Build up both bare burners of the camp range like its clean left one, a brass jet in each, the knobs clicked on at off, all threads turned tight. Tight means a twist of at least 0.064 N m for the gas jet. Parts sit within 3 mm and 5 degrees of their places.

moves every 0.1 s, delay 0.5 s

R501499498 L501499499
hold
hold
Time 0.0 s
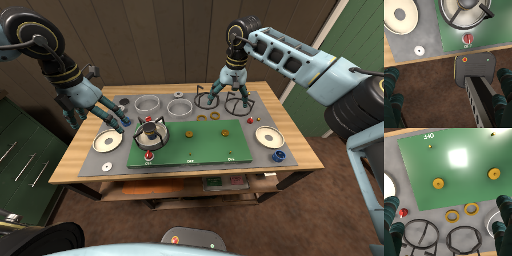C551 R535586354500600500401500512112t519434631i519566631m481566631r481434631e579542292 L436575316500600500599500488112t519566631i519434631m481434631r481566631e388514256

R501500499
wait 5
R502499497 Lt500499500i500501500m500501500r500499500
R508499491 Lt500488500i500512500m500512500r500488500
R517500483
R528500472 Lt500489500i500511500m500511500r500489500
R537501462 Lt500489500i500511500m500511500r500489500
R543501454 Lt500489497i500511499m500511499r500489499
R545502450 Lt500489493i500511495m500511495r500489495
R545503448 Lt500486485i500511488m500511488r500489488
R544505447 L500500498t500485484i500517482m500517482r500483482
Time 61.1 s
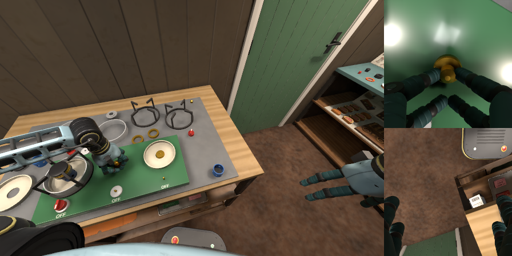C551 R594597274500600499401500512112t519434631i519566631m481566631r481434631e626551205 L425634310500600500588500548014t519514631i519484630m481492628r481508628e376555256

L492500506500569500500i501506498r500502501
L494500508500570500500i501506498m500498501r500502501
L496500509500570500500t500496499i501510497m500502500r500499500
L499499510500569500500t500494498i501513495m500505498r500495498
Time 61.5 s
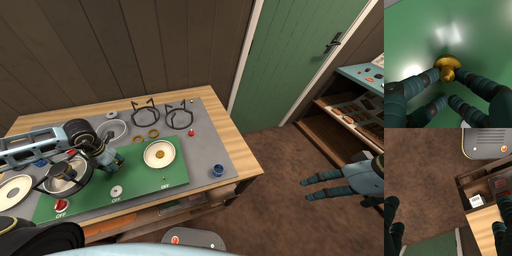C551 R594597274500600499401500512112t519434631i519566631m481566631r481434631e626551205 L422634310500600500594500465013t519514630i519484631m481493628r481507628e376552254

L501499510501565500500i501514495m500506497
L502499506501545500500i501512496m500503498
L501499502501523501500i501510497m500501500r500499500
Lt500495498i501509497
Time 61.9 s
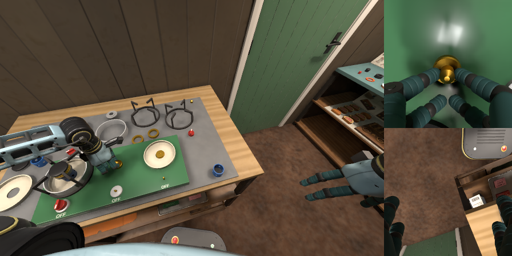C551 R594597274500600499401500512112t519434631i519566631m481566631r481434631e626551205 L419634313500600500525500403014t519514630i519484630m481491629r481509629e376553255

Li501509497m500500501
L500500499500500500500i501508497r500500499
Lt500496499i501507498m500499500r500501500
Li501507498
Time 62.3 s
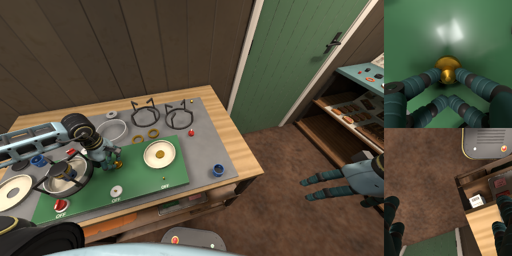C551 R594597274500600499401500512112t519434631i519566631m481566631r481434631e626551205 L419634316501600500467500406013t519514631i519485630m481493628r481507628e377555256

Lt500497499i501505498
Lt500499499i500502499
L501500498500496500500t500501500i500499500
L500500495500476500500t500503500i500497500m500497500r500503500
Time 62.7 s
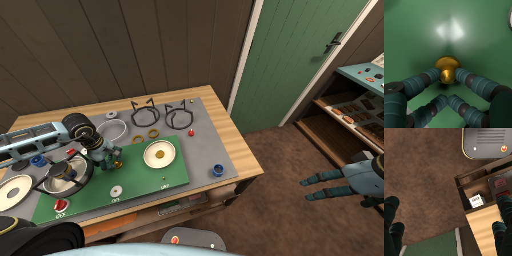C551 R594597274500600499401500512112t519434631i519566631m481566631r481434631e626551205 L419634316500600501464500407013t519514630i519485631m481492629r481507628e377555256

L500500491500454500500t500505500i500495500m500495501r500505500
L500499489500438500500
L501499489500433500500i500498500m500493501r500506501
L504499489500431499500i500499500m500493501r500507502
L506500490500431499500m500493501r500507502
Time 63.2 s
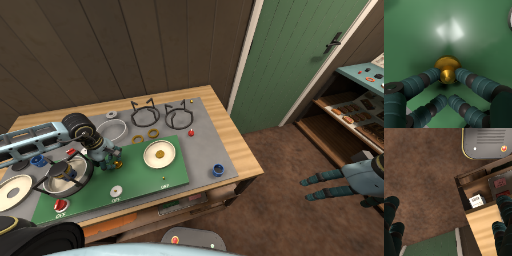C551 R594597274500600499401500512112t519434631i519566631m481566631r481434631e626551205 L419634315500600500468500405016t519516630i519484631m481492628r481508628e376555256

L508500491500431499500
L509500493500431500500m500497501r500504501
L510499496500431500500m500498501
L511499498500431500500t500501501
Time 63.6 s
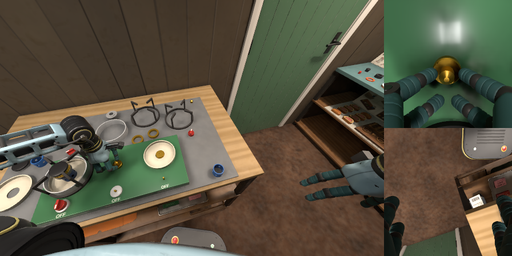C551 R594597274500600499401500512112t519434631i519566631m481566631r481434631e626551205 L419634312500600500539500408024t519520630i519480631m481486629r481514629e376553255

L511499501500431500500
L511500502500431499500
L509500504500431499500
L508500506500431499500
